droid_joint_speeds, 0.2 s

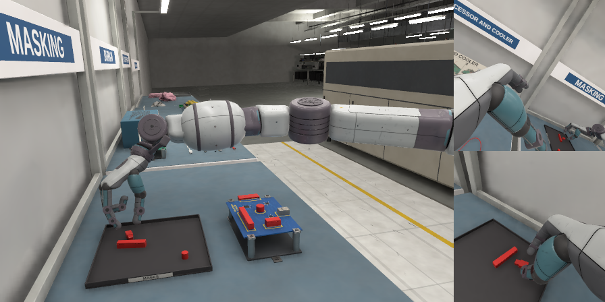R joints -48 126 75 35 131 -59 -23, 926 -671 50, 0 31 -95, 100 0 1, 14, tips 22 33 153, 23 83 155, 8 54 93. L joints 85 18 -7 125 53 -80 71, 713 39 357, 18 -92 -34, -96 -10 -26, 119, tips 21 14 152, 30 -130 154, 6 -130 154. Torso joints 286. Base. Camera 1048 144 434, -44 -86 -26, -88 47 -3

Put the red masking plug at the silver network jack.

[0.00, 0.01, 0.00, -0.01, 0.00, 0.00, -0.01, 0.88, 0.000, 0.000, 0.000, 0.000, 0.000, 0.000, 0.000, 0.000, 0.000, 0.00, 0.00, 0.00, 0.00, 0.00, 0.00, 0.00, 0.00, 0.000, 0.000, 0.000, 0.000, 0.000, 0.000, 0.000, 0.000, 0.000, 0.000, 0.000, 0.000, 0.00]
